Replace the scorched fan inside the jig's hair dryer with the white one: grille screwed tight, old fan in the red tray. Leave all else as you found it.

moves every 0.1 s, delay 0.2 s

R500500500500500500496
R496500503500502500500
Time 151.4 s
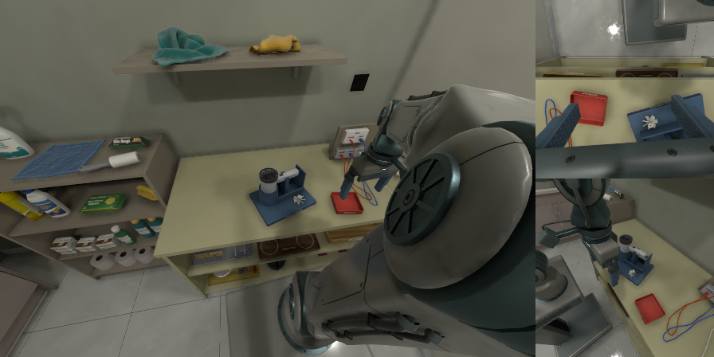C544 R567599336500600500403500476110e528519260

R489501508500506500491
R478503516501511500500
R466505525501517500490
R458505530500521500500
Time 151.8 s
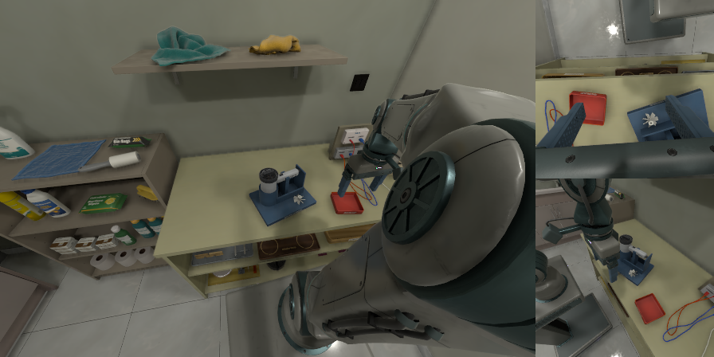C544 R562600340500600500401500485097e528518262

R454505533500523500489
R453506534500524500500
R453506534500524501490
R452506534500524501500
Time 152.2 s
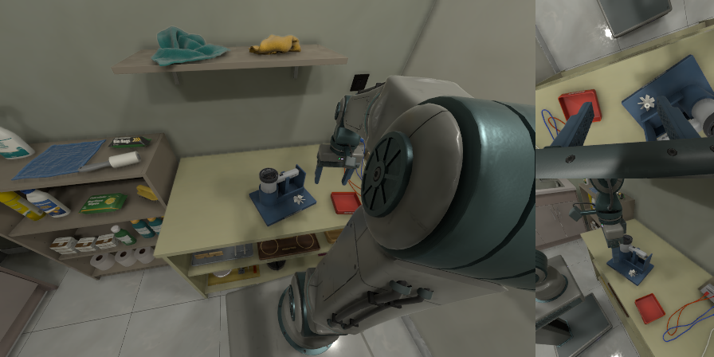C544 R543602354501600500402501518076e526518271

R452505533501524501489
R453505533501524501500
R453505534500524501490
R453506534500524500500
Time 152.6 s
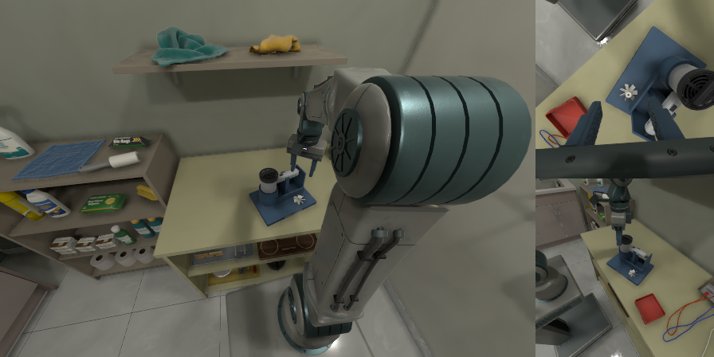C544 R523604368500600500414500551055e523519285

R455507533500524500495
R462511527501523501500
R472517521501522501500
R483519512501518500500
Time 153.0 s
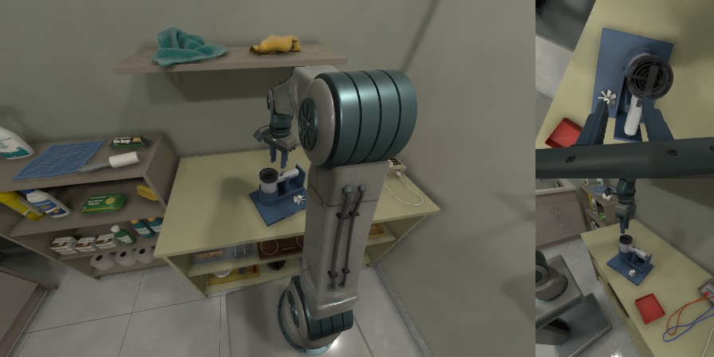C544 R504608382500600499437501578040e518522299

R493516505500513500500
R499510500500507500500
R501504500
hold
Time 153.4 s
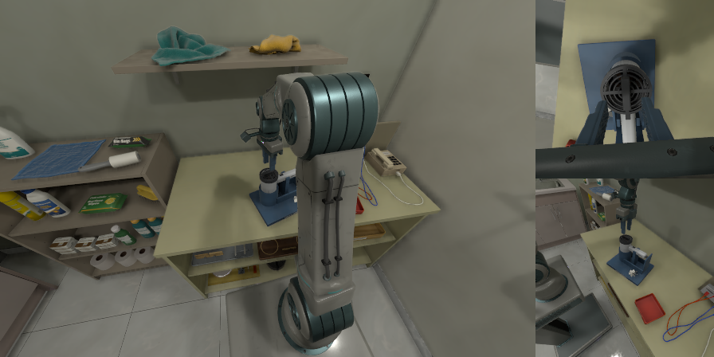C544 R500615386501600500454501589040e515524305

hold
R500506501500500501497
R500513501500500501496
R500518501
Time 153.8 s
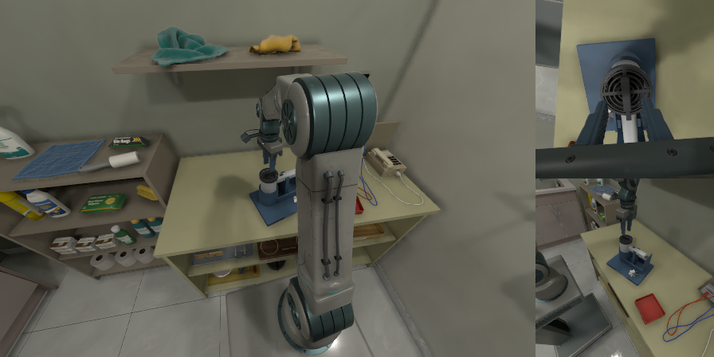C544 R500616386500600500454500589037e515524305

R500519500
R500515500
R500510501
hold
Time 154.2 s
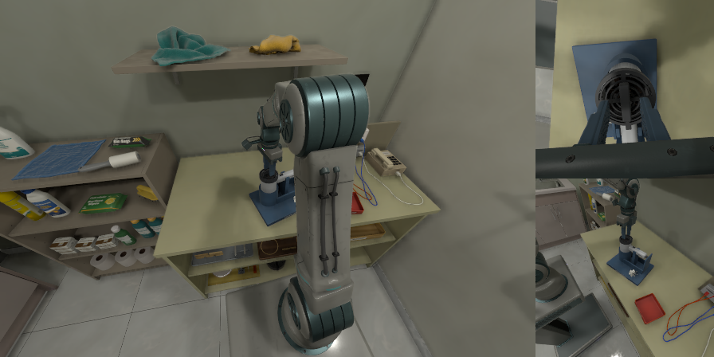C544 R500623386500600500454500589036e514526308

R500501500
hold
hold
R500500500500500500464
hold
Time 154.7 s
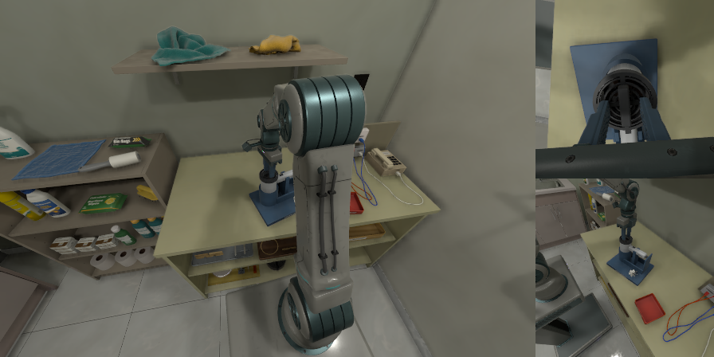C544 R500624386500600500454500589036e514526309

hold
hold
R500500500500494500500
R500500500500484500500
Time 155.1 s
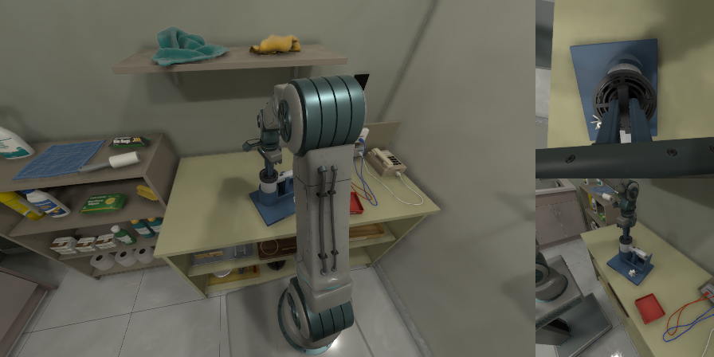C544 R500624386500600500454500589010e514526309

R500500500501470500500
R499500501501455500500
R499499501501446500500
R499499501501444500500
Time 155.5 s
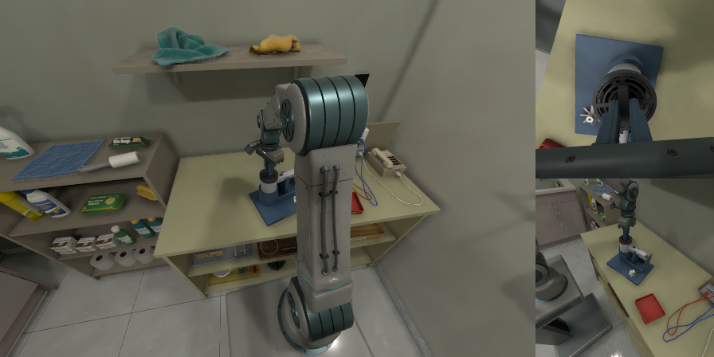C544 R500624386500600499423500563010e515526309

R500499501501445500500
R500499500501446500500
R500499500501446500500
R500499500501446500500
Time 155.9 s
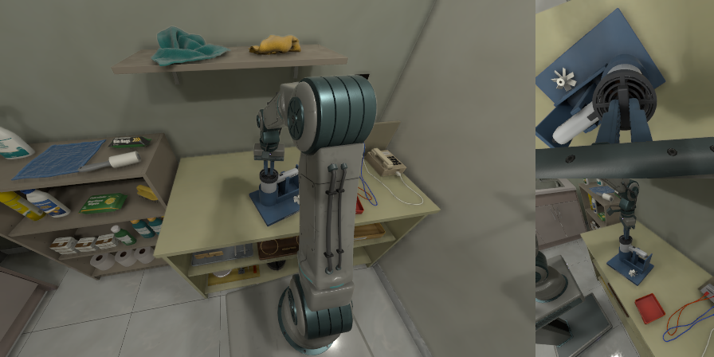C544 R500624386500600499401500487010e518526310

R500499501501445500500
R500499501501445500500
R500499500501446500500
R500499500501446500500
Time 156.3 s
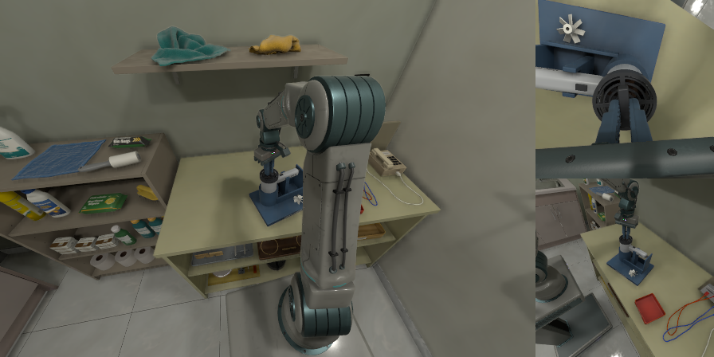C544 R500624386500600500441500419010e521526310

R500499500500445500500
R500499500500445500500
R500499500500446500500
R500499500501446500500
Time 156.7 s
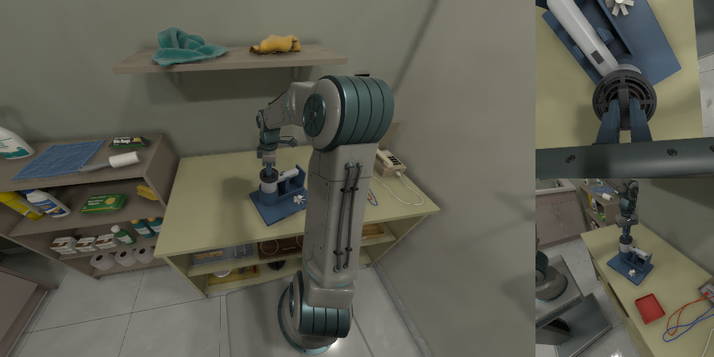C544 R500624386501600500518500402010e524526311

R500499500500446500500
R500499500500446500500
R500499501500445501500
R500499500500445501500
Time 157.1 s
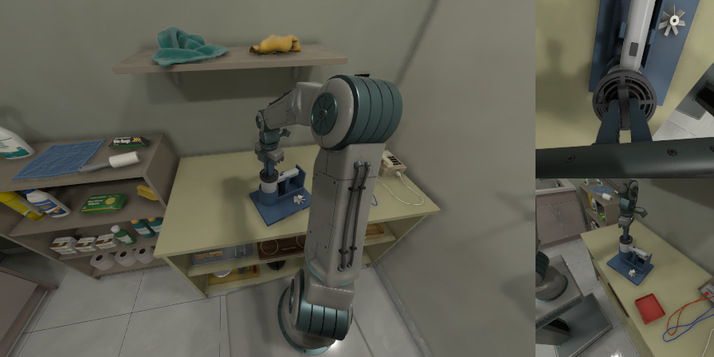C544 R500624386501600500583499444010e528527312

R500499500500452500500
R500499500500463500500
R499499500500476501500
R500499500500489501500
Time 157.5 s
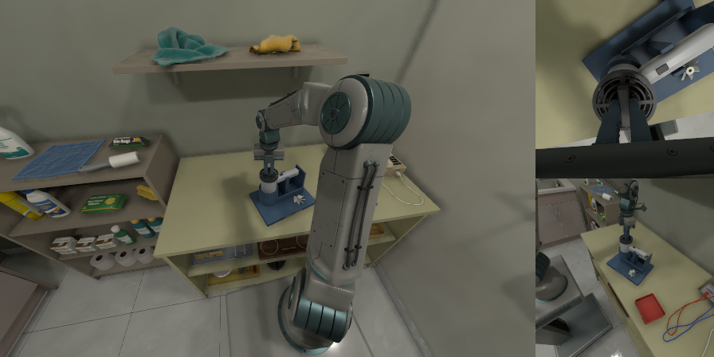C544 R500624386501600500599499510010e532528313

hold
R500499500500500500500
hold
hold
hold
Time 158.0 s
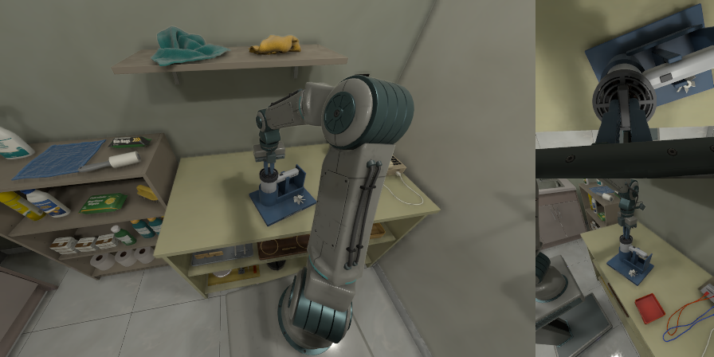C544 R500624386500600500598500520010e532528313

hold
hold
hold
R500498500500500500519
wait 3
R500501499500506500536
R500500499500517500500
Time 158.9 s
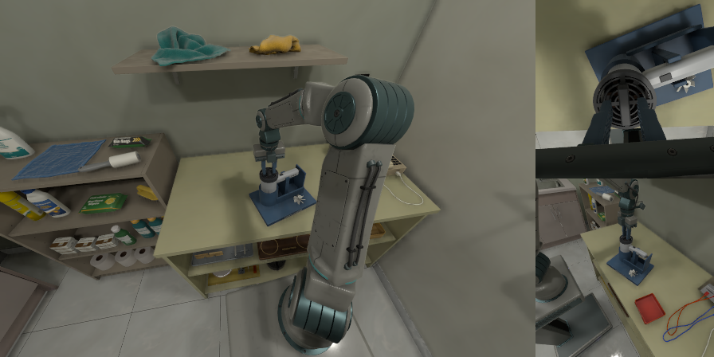C544 R500624386500600500598500520029e532528313

R500500500500531500500
R500500501500545500500
R500500500500554501500
R500500500500556501500
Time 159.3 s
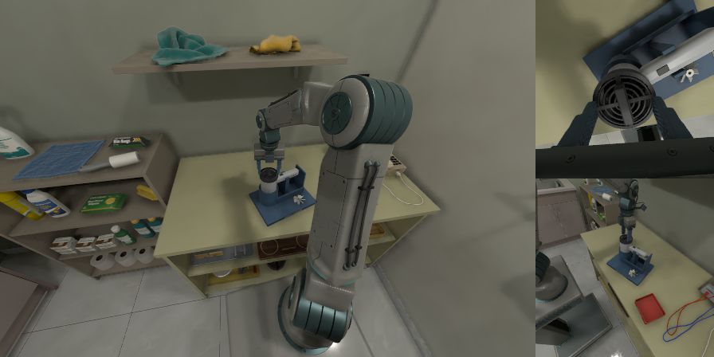C544 R500624386500600500599500486065e530527312

R500500500500556500500
R500500500500557500500
R500500500500557500500
R500500500499556500500
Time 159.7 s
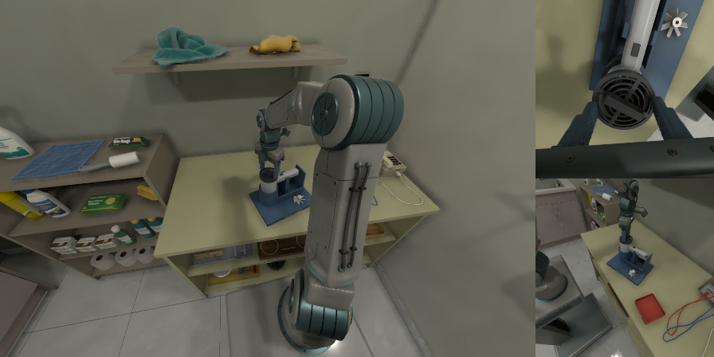C544 R500624386500600500557500418065e525526311

R500500500499556500500
R500500500500556500500
R500500499500557500500
R501500500500557500500
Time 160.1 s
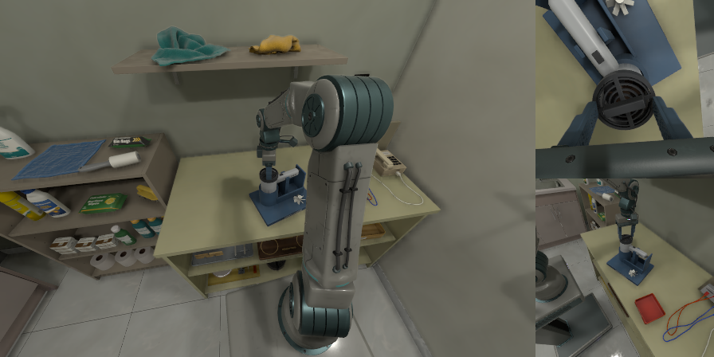C544 R500624386500600500476500403065e522526310

R501500500500556500500
R500500500500556501500
R500500500500556501500
R500500500500556500500
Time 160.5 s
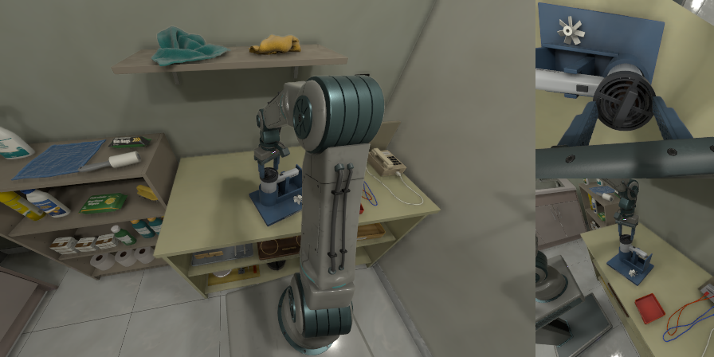C544 R500624386500600500412500452065e519526309

R500500500500557500500
R500500500500557500500
R500500500499556501500
R500500500500556501500
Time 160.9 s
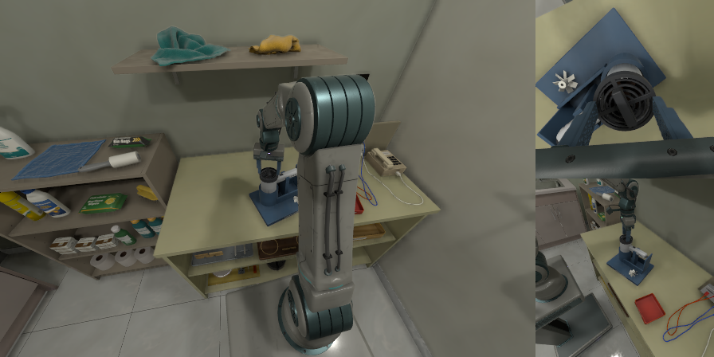C544 R500624386500600500406500534065e516526309

R500500500500557500500
R500500500500557500500
R500500500500556500500
R500500500500556500500
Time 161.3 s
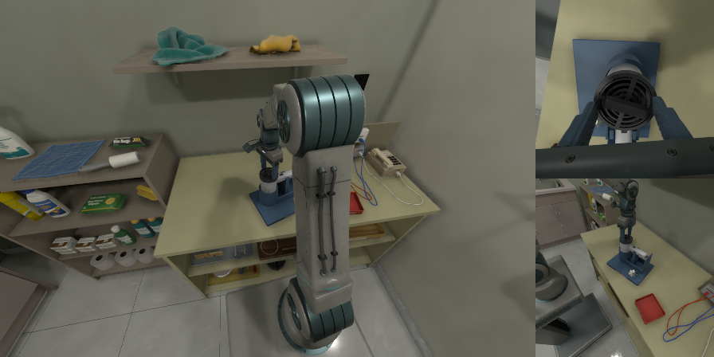C544 R500624386500600500462500593065e512526308

R500500500500556501500
R500500500500556501500e496500500
R500500500499557500500
R501500500499557500500
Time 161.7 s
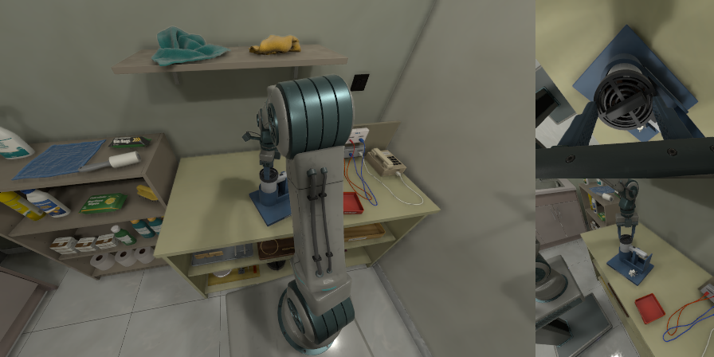C544 R500624386500600500543500590065e510526307

R500500500500550500464
R500500499500539500500
R500500500500525500500
hold
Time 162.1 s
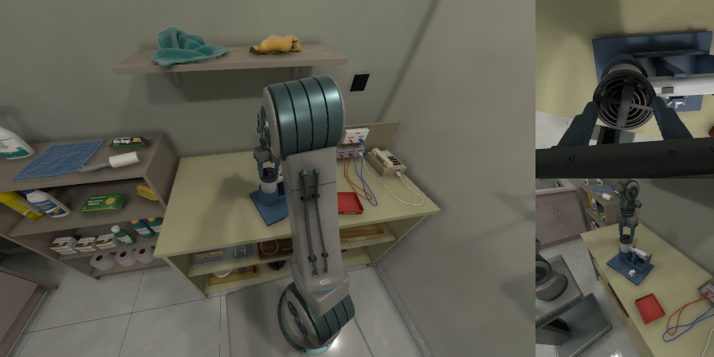C544 R500624386500600500594500535045e507526307

R500500500500502500500
hold
hold
hold
hold
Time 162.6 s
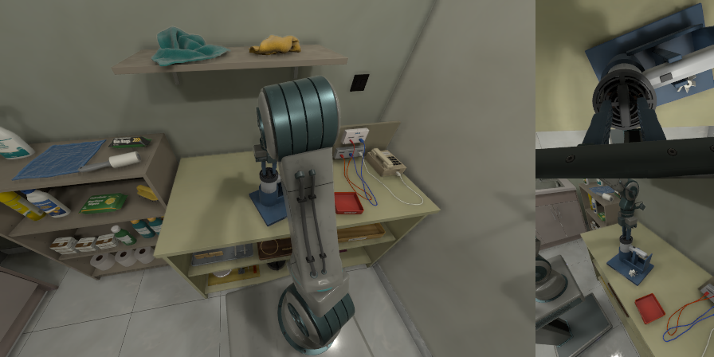C544 R500624386500600500598500520029e506526307

hold
hold
R500501500
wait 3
R500500500500500500470
hold
hold
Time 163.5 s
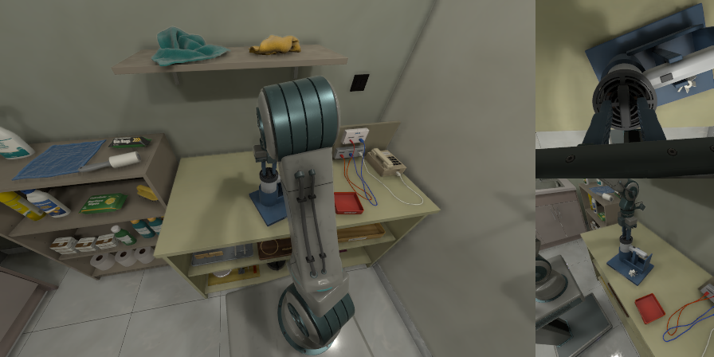C544 R500624386500600500598500520029e506526307

hold
R500500500500494500500
R500499500500483500500
R500499500500468500500
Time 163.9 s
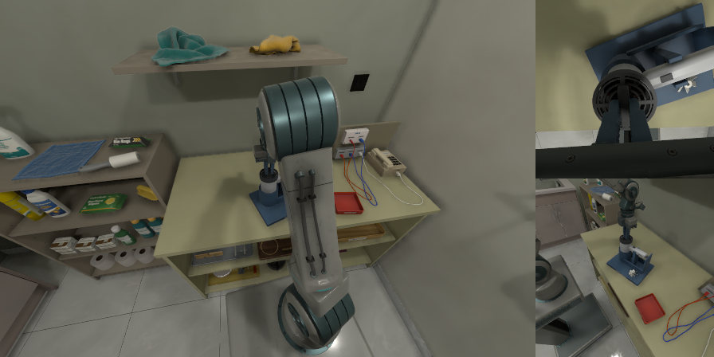C544 R500624386500600500598500521010e506526307

R500499500500454500500
R500499500501447500500
R500499500501444500500
R500499500500443500500
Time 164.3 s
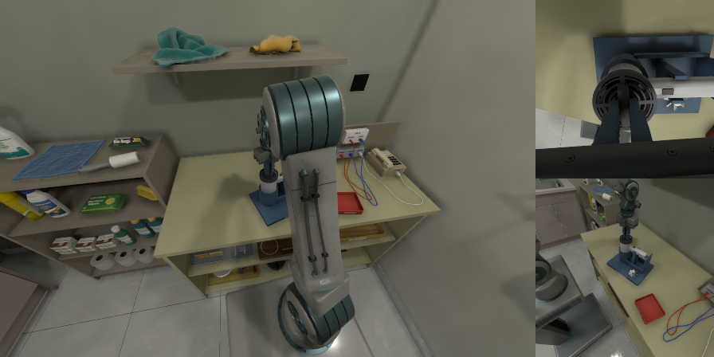C544 R500624386500600500574500568010e509526308

R500499500500443500500
R500499500501444500500
R500499500501444500500
R499499500500443500500
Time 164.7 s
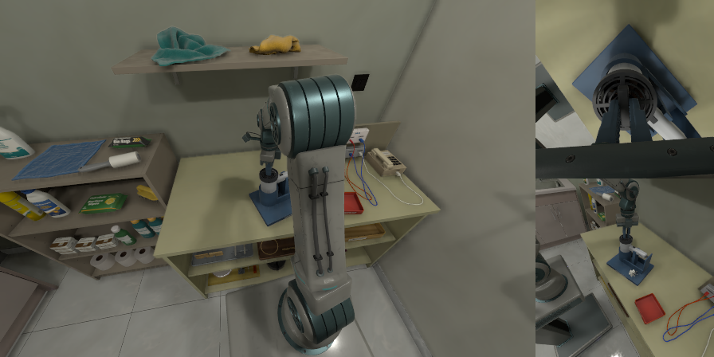C544 R500624386500600500499500600010e512526308

R499499500500443500500
R500499500500444500500
R500499500500444500500
R500499500500443500500
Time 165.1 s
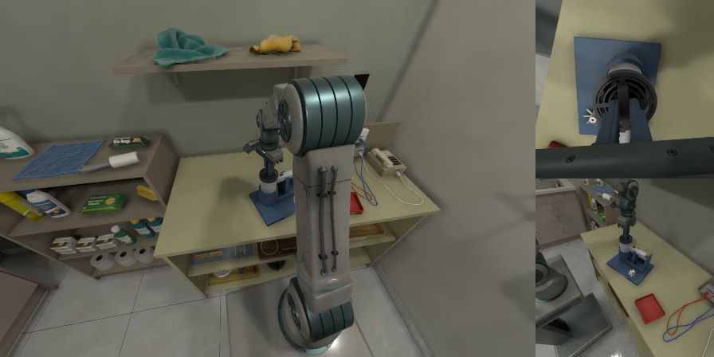C544 R500624386501600500425500566010e515526308

R500499500500443500500
R500499500500443500500
R500499500500444500500
R500499500500444500500
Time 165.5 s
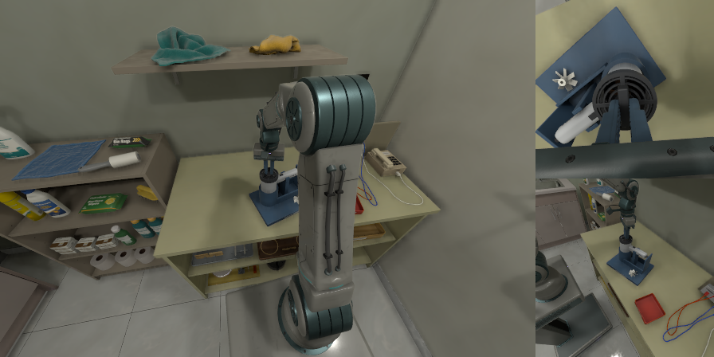C544 R500624386500600500401500489010e518526309

R500499500500443500500
R500499500500443500500
R500499500500444500500
R500499500500444500500
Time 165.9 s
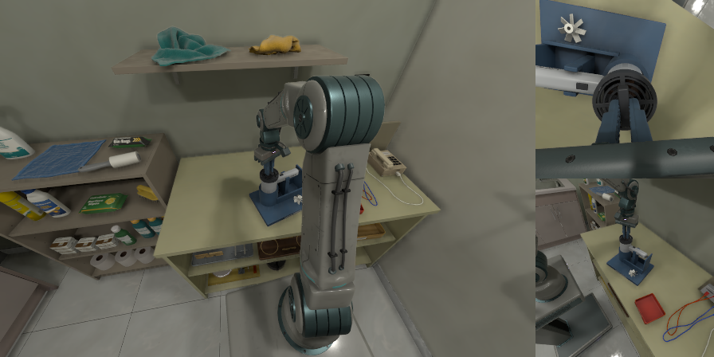C544 R500624386500600500442500419010e521526310

R500499500500443500500
R500499500500443500500
R500499500500443500500
R500499500501443500500
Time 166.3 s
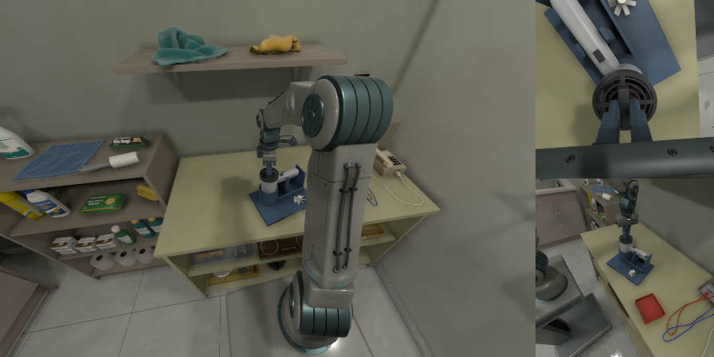C544 R500624386500600500521500402010e524526311

R500499500501444500500
R500498500500444500500e513503503
R500498500500443500500
R500498500500450500500
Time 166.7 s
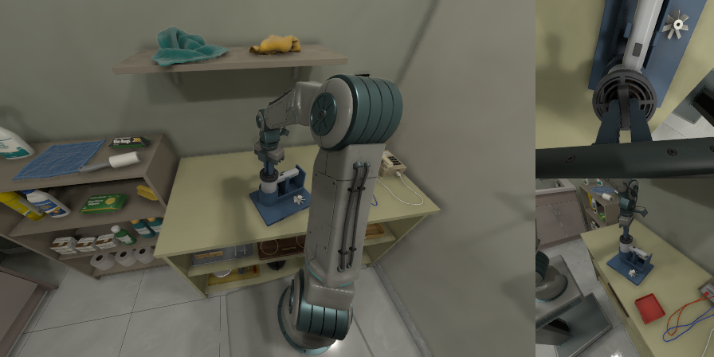C544 R500624386500600500587500450010e529527312

R500499500501461500500
R500499500501475500500
R500498500500489500500
hold
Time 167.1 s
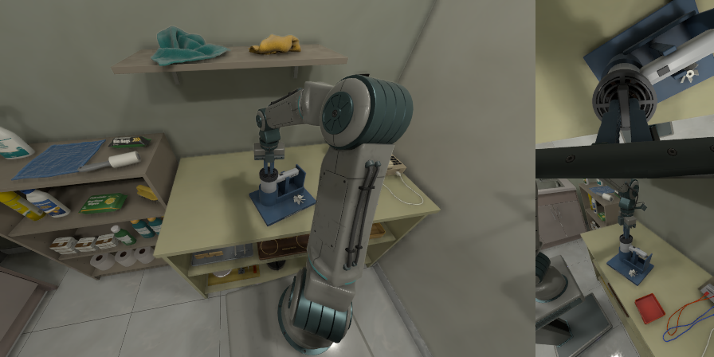C544 R500623386500600500599500514010e532528313

hold
hold
R500499499501500500519
hold
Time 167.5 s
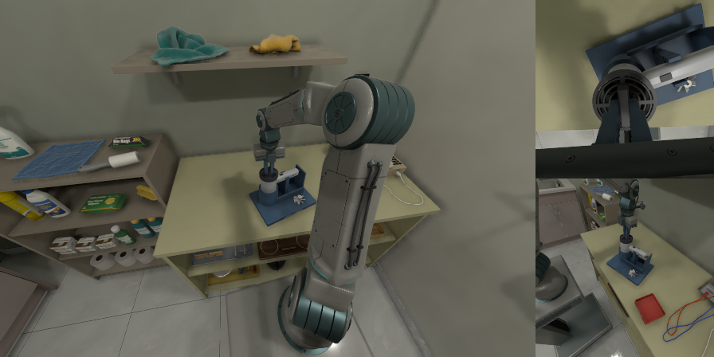C544 R500623386500600500598500519010e533528313

hold
hold
R500500501500506500536
R500500500500516500500
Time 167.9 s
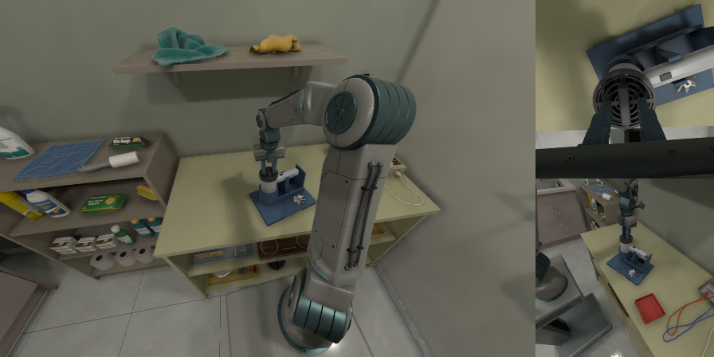C544 R500623386500600500598500519029e532527313

R500500500499529500500
R501500500499542500500
R500500500500550500500
R500500500500553500500
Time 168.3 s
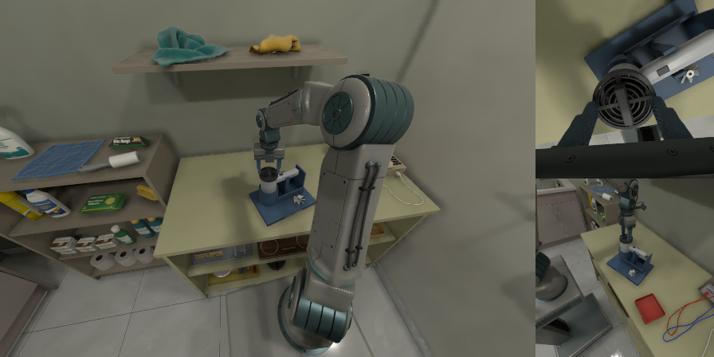C544 R500623386500600500599500488065e530527312

R500500500500553500500
R500500500500553500500
R500500499500553500500
R500500500500553500500
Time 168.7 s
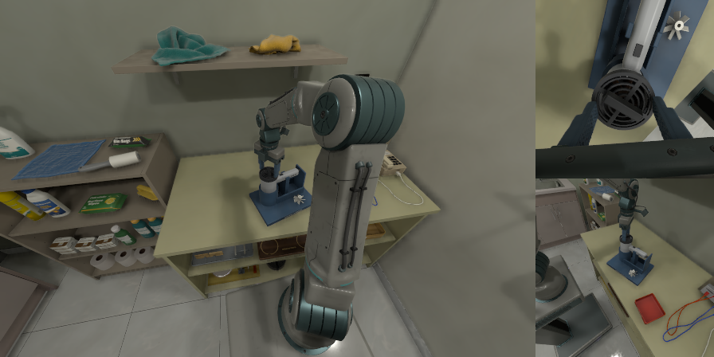C544 R500623386500600500562500422065e526526311

R500500500500553501500
R500500500500552501500
R500500500499552500500
R500500500499553500500
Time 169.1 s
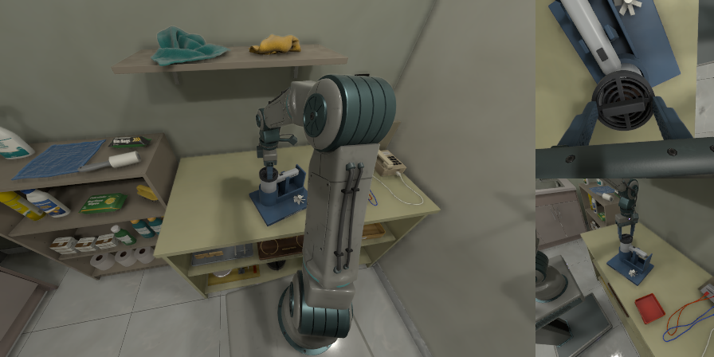C544 R500623386500600500488500401065e523526310

R500500500500553500500
R501499500500553500500
R501500500500547500464
R500500500500537500500
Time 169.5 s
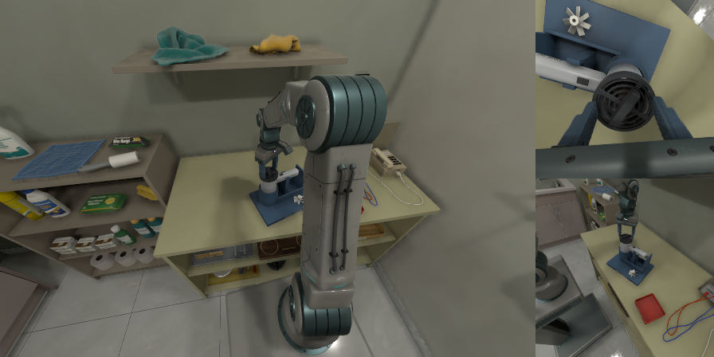C544 R500623386500600500422500438065e519526309

R500500500500523500500
R500500500500510500500
hold
hold
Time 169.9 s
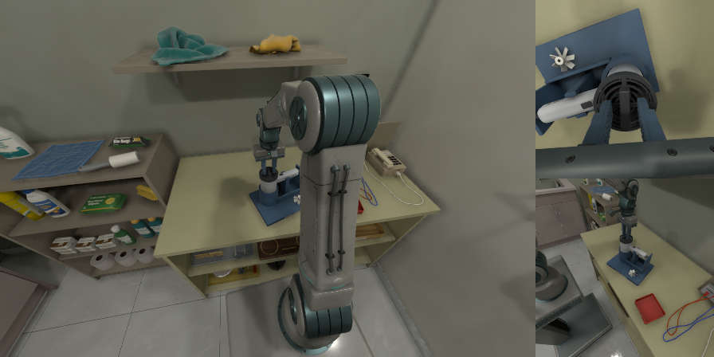C544 R500623386500600500402500480029e518526309

hold
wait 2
R500500500500500500470
hold
hold
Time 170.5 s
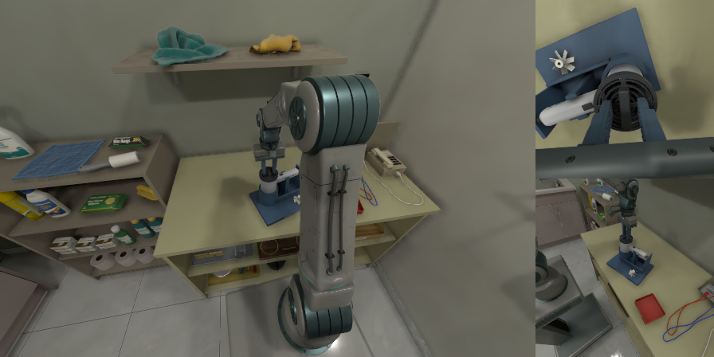C544 R500623386500600500402500480027e518526309

hold
R500500500500494500500
R500500500500482500500
R500499500500467500500
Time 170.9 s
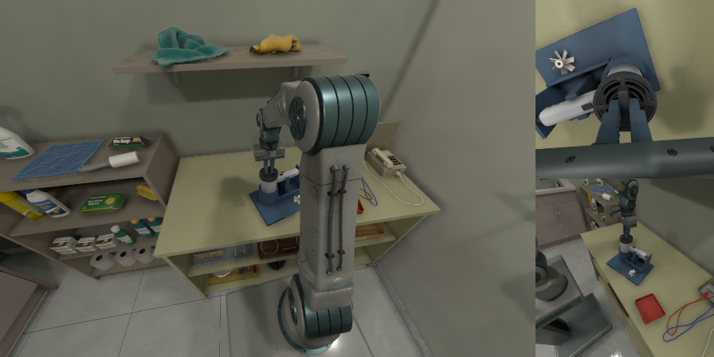C544 R500623386500600500403500477010e518526309

R500499500500454500500
R500499500500446500500
R500499500500443500500
R500499500500442500500
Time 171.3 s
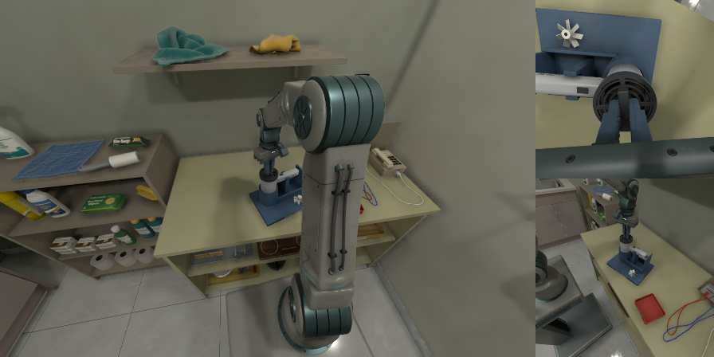C544 R500623386500600500434500425010e520526309

R499499499500442500500
R499499499500443500500
R500499500500443500500
R500499500500449500500
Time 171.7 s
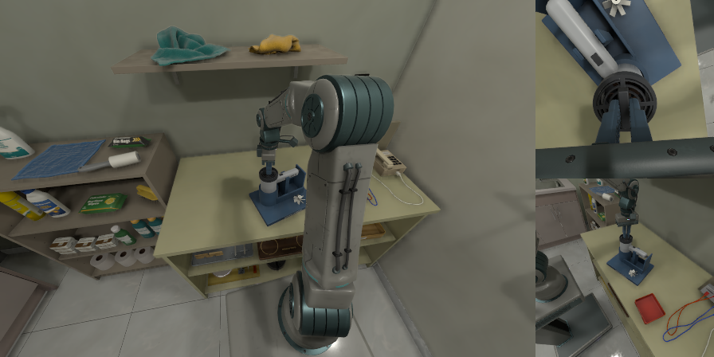C544 R500623386500600500513500401010e524526310

R500499500500460500500
R500499500500474500500
hold
hold
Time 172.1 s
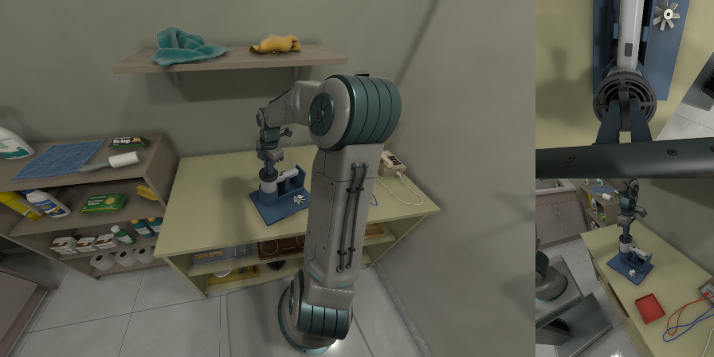C544 R500623386500600500567500426010e526526311

R500500499500500500500
hold
hold
hold
